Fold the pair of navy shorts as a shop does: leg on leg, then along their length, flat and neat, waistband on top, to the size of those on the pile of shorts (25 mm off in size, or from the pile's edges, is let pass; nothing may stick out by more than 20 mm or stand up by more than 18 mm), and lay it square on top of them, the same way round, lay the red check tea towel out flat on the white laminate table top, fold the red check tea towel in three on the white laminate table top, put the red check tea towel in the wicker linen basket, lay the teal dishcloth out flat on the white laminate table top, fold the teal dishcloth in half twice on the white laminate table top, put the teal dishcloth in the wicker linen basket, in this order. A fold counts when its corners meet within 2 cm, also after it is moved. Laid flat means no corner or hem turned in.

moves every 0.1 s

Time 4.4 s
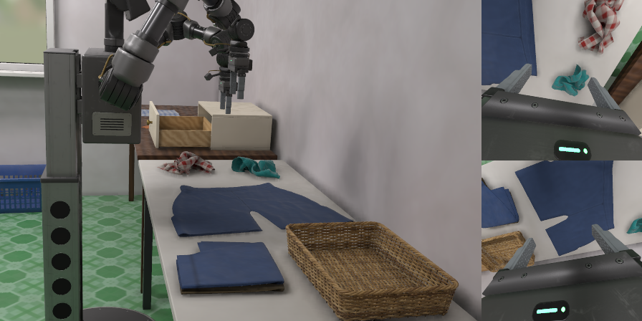C514 R504560713500600500478500598110e464467660 L494591824500600500479500598110e438507845

hold
B505500500
B518500500
B534500500
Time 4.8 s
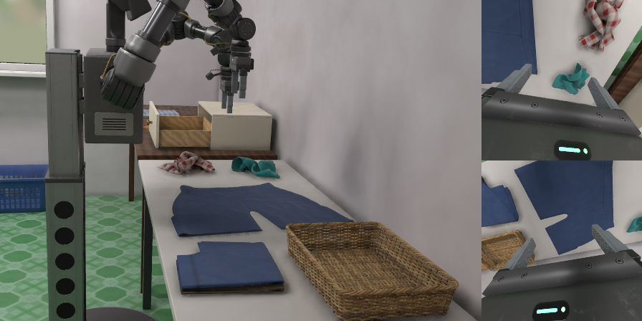C514 R507559714501600500478500598110e467467661 L497590825501600500479500598110e440507846

B545500499
B548500499
B542500499
B529500500
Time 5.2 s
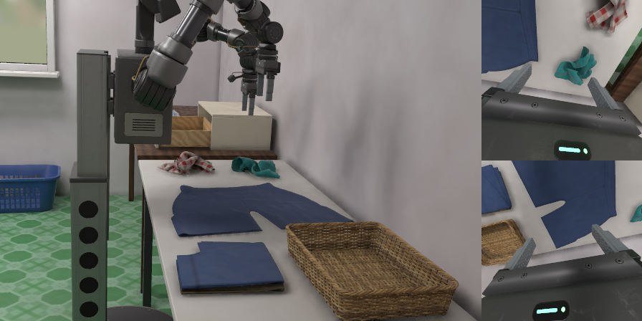C514 R528561718499600500478500598110e486467665 L518592829499600500479500598110e459507850

hold
hold
R492497497500501499500 B500500500
R500501498501505500500e510504495 L498499497500503500500
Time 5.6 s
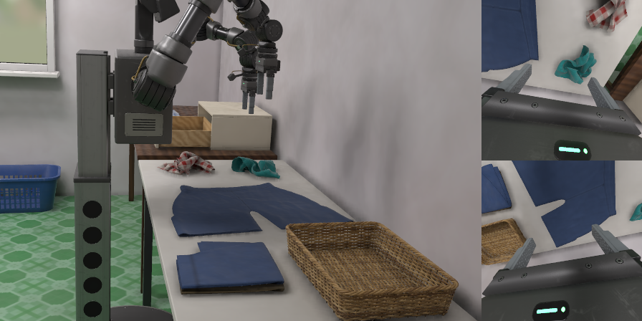C514 R528559718501600500480500598110e489467666 L517590829501600500479500598110e462507850

R512509499502510501497e518508489 L506505496500506501497
R518512499503513501500e522511486 L508508495500507501500
R513510497503513500500e522512486 L504505494500508500495
R507508497503513499500e519511488 L499503493500508499500
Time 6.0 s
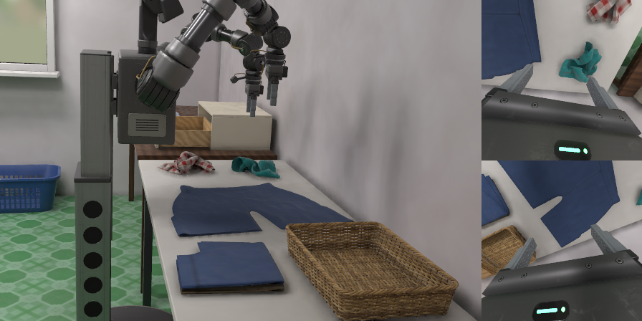C514 R535564717500600504498496600107e498472661 L521594827499600500490500600105e465507849

R507508497503514499497e518511489 L498503493500508499500
R511511497503515499500 L501506494500509500500
R515514498504515499500 L505508494500509500497
R516515497504516500500e518514489 L505509494500509500500
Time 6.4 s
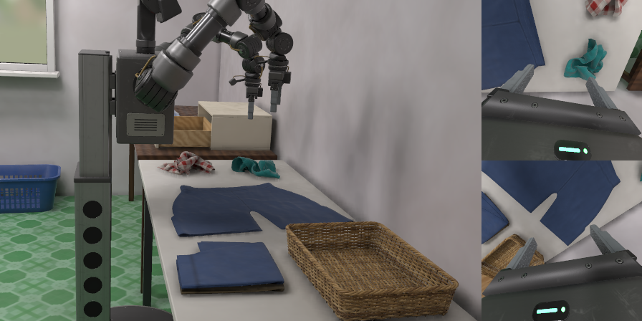C514 R539569716502600509520491598104e505476656 L521596825500600500503500600102e466508848

R515514497504517500497e521517487 L503508493500509500500
R514514497504517499500e519516489 L502508493500509500500
R514515497504517499500e516515491 L503509493500510500496
R515517497504517500500e518518490 L504510493500510500500e508508499
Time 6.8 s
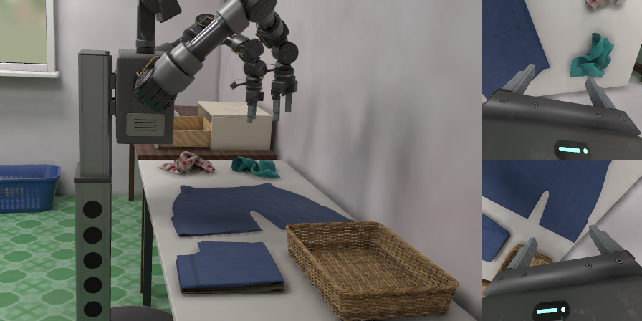C514 R545576715506599514544485589101e513483651 L522600822500600500518500598098e470509847

R517518497504517500496e520521490 L505511493500510500500e508513501
R518518497504518499500e518520491 L505512493500510500500
R518519497504518499500 L505513493500511500496
R517519496504518499500 L504513493500511499500
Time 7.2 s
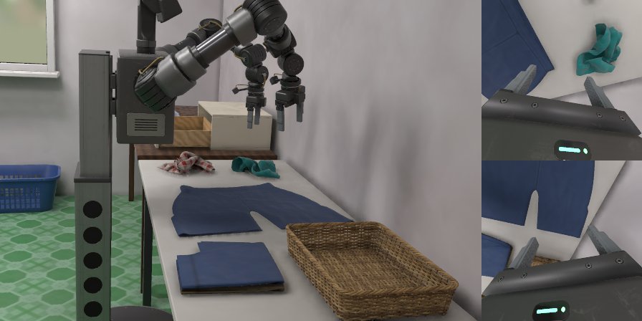C514 R553584714510598518565480573097e520491647 L524605819500600500533500595094e473513846

R517520496504518500496 L504514493500510499500
R518521497504519500500 L505514493500510500500
R520521497504519500500 L506514493500511500495
R520521497504519499500 L506515493500511500500e510512497
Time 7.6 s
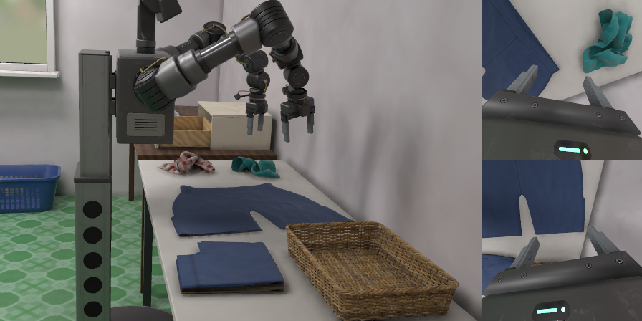C514 R561593712515597520583476551093e526499646 L527611816500600500547500588089e477516845

R519522496504519499497 L506516493500511500500
R519522497505518500500e514525495 L506516493500511500500
R520522497505518500496e515528493 L506515493500511499496e509513497
R520524497506518501500 L506516492500511499500
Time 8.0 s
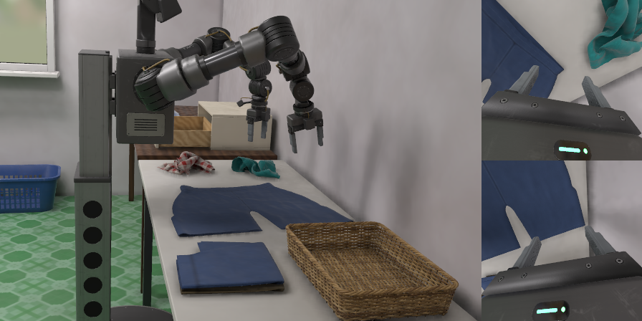C514 R569602711521595521593474524086e531509644 L529618813501600500561499579085e482522843

R520525497507518502497 L506517493500510500500
R519524498508517502500 L506517494500510500500
R519524498508516502497 L506516493500510500496
R520525498508516502500 L506516493500510500500
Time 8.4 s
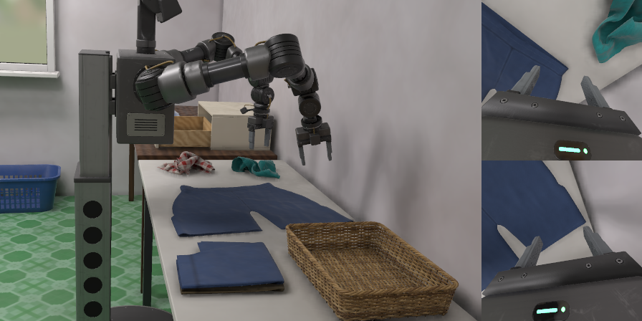C514 R577612710523594526597475501080e536520641 L532625810500600500571500571081e486526841

R520527498508516503497 L506517493500510500497
R520527498507516503500 L506517494500510500500
R520527498507516502500 L506516494500510499497
R520527498507516502500 L507517494500509499500
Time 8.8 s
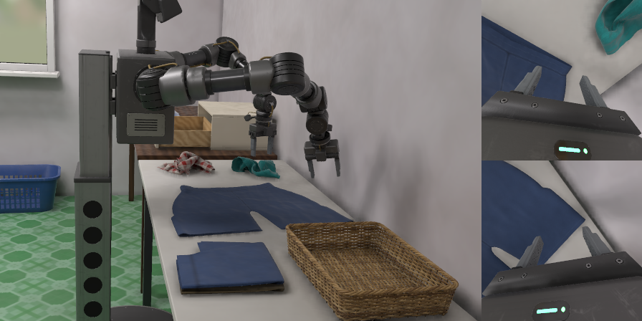C514 R586623709526592530595481475077e539533640 L534632807501600500581499559075e490531838

R520526498507515502495 L507518495500508500500
R520527499507515502500 L508519495500508500500
R519527499507514502500 L508520495500508500495
R519526498506514502500 L508520495500508500500e508519494
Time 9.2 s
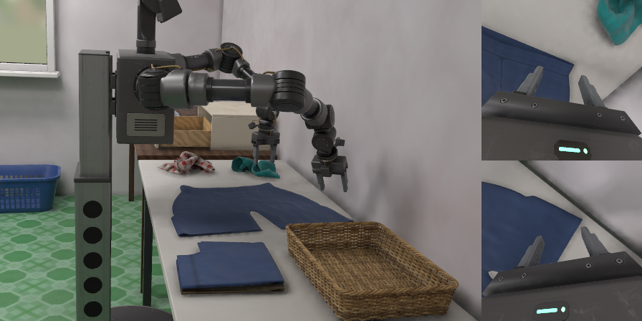C514 R595637708530589533586489451072e540545640 L538641805500600500588500547070e494537834

R519525499506513502495 L508520495500508500497e507522495
R517524500506513501500 L508519496500507499500e507520493
R517525499506513501500 L508519497500507499500
R517524498506512502500 L508517496500507500500
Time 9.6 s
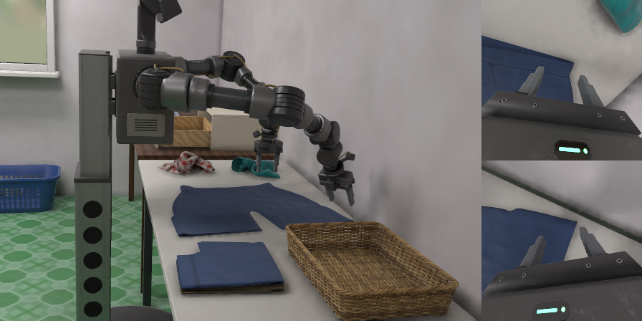C514 R603647707535587535575496434067e541556643 L541650803501600500593499537067e497545831

R515521498505510502500 L506516496500506500500
R509512499503506500500 L504510498
R503505499501503500497 L501504499500501500497
R500499500500501500497 L500499500500500500497
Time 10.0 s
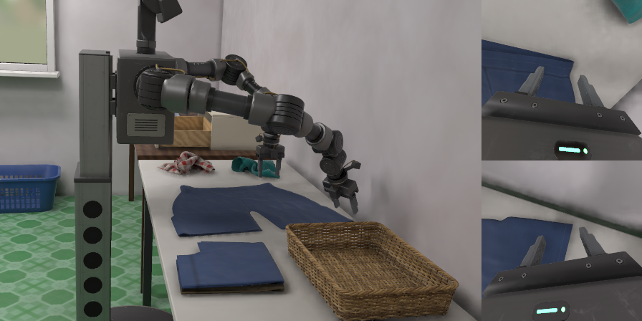C514 R606652707536586535570500428064e540562645 L543653802500600500594500533067e499548829

R499499500 L499499500
hold
hold
hold
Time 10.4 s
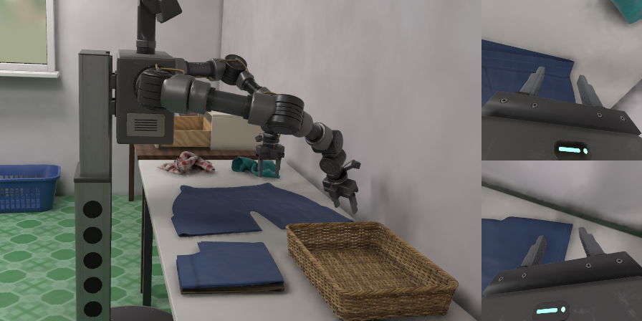C514 R606652707536586535570500428064e540562645 L543653802500600500594500534064e499548829

hold
R500501500 L500501500
R500504500 L500504500
R500507501 L501507500
R501510501 L501510501
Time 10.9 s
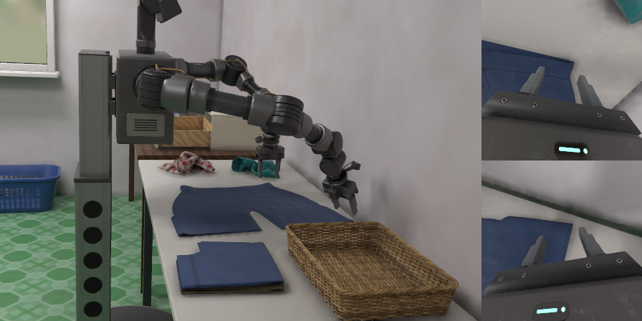C514 R606653707536586535570500428064e540563646 L543655802500600500594500534064e500549828

R502512501 L501512501
R502513501 L501513501
R501513501 L501513500
R501513501 L501513500501501500500
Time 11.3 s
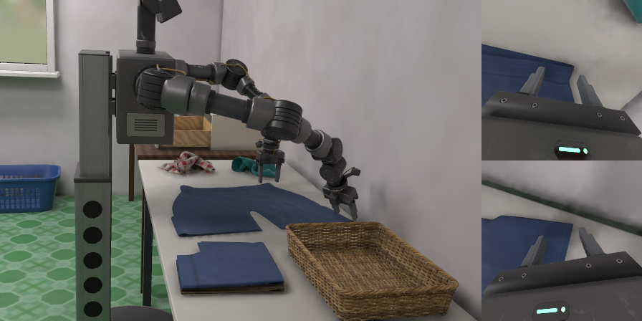C514 R607658707536587535570500428064e540568648 L544659802500600500594500534064e500554827

R501512502500499500500 L502512500
R501511501 L501510500
R501508500 L500508500e499509500
R501505500 L501505501e498511502
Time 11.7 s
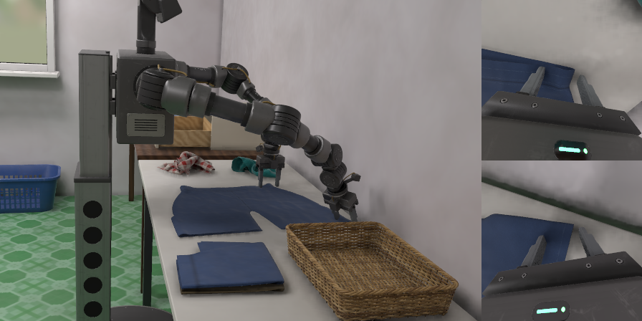C514 R608663708536587535571500429064e539571651 L544664802500600501594500533064e501557826

Le498508502
hold
hold
hold
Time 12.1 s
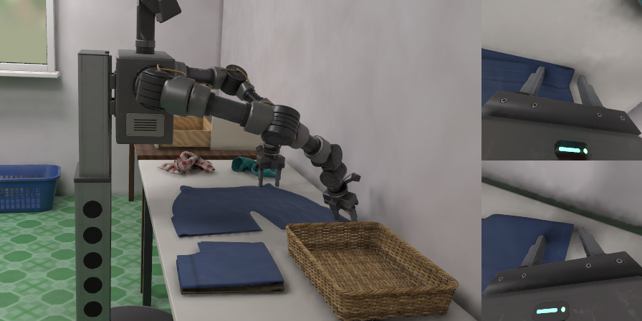C514 R608663708536586536571500429064e539572651 L544664802500600500594500533064e500559826

R499503501499500500496 L499503500500500499496
R498502502499500500490 L498503500500500499490
R498502503 L497503499
R499502502500501500495 L498503499501500500493
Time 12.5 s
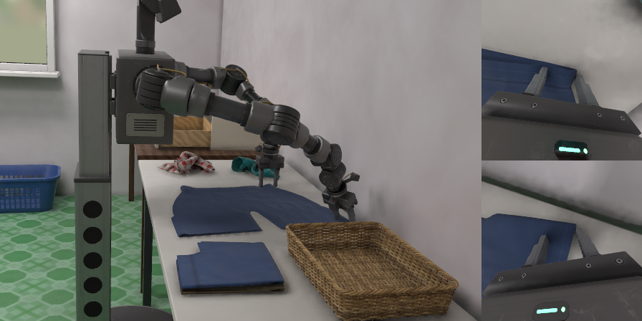C514 R607663708536586535571500429054e539571651 L543664802500600500594500533054e500559827

R498502502 L498503499
R498502501499500500492 L498503500500500499492
R498502502 L497503499
R498502502499500499496 L497503500500500500496
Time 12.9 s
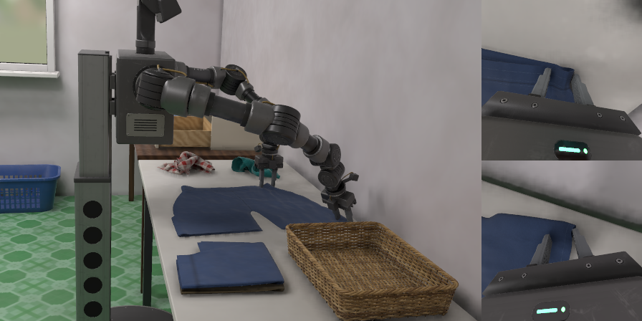C514 R606663709536586535570500429041e539571651 L542664802500600500594500533041e500559828

R498502502500500500500 L496503500
R498503502500500500493 L497503500501500500494
R498503502 L496503500
R498502502499500500496 L497503500500500499495
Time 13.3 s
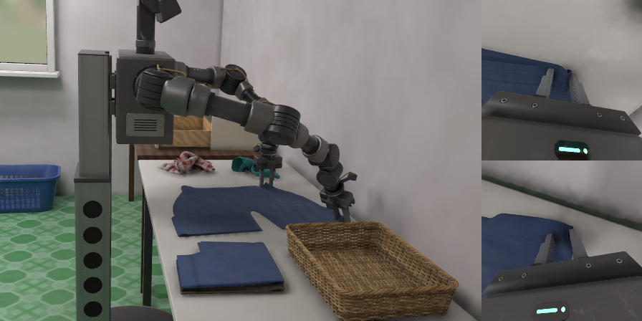C514 R605663710536586536570500429030e539571651 L541664801500600500594500533031e500558828

R498503502 L497503500
R498503502500500500494 L497503500500500500494
R497502502 L496503499
R498503501499500500495 L497503500501500500495
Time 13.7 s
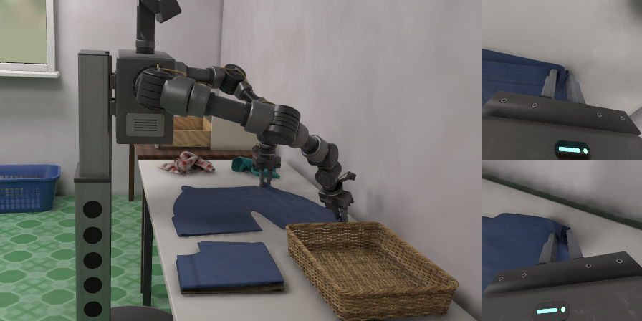C514 R605663711536586536570500429021e539571651 L540664801501600500594499533020e499558829

R498503502 L496503500
R498503502499500501494 L496503500500500500495
R497503502500500501500 L496503500
R498503502500500500496 L497503500500500500496
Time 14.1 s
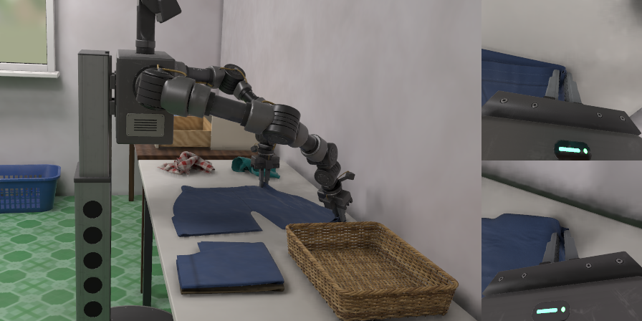C514 R604663712536586535570500429011e539571651 L539664800501600500594499533011e498558830

R497503502 L496503499
L496504500
R498503501
hold
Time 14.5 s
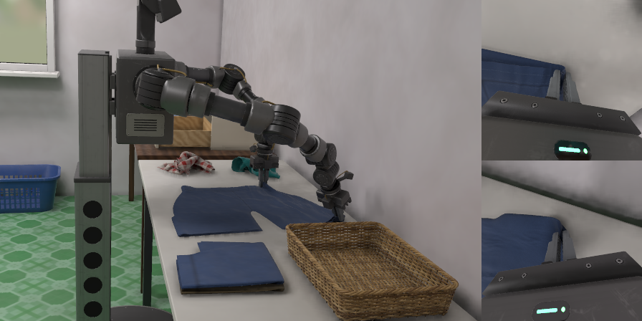C514 R603663713537586536570500429007e539571651 L538664800501600500595499533008e498558830

hold
hold
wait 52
R498495499498498501500 L497499500
R496488499497496501500 L496494499
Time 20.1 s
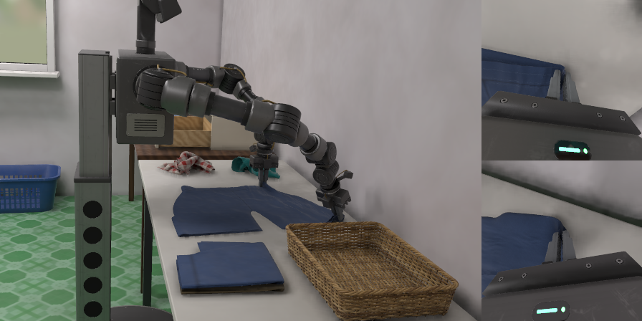C514 R602662713535587535572499430006e539570651 L537663800501600500595499533007e498558831

R494481498497495501500e504480496 L495490499
R492478497497495500495e504477494 L495488499
R492476497497495500500 L495487498
R491477497497494500500 L495488498
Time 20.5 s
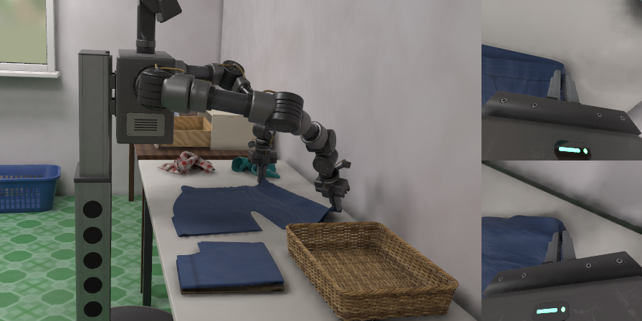C514 R599653712532588534577496436004e541561648 L535658799501600500594499533007e497555832

R489477496496493501500 L495489498
R488478495496492501500 L494490498
R486477495496492501500 L494490498
R484477494495492500500 L493490498
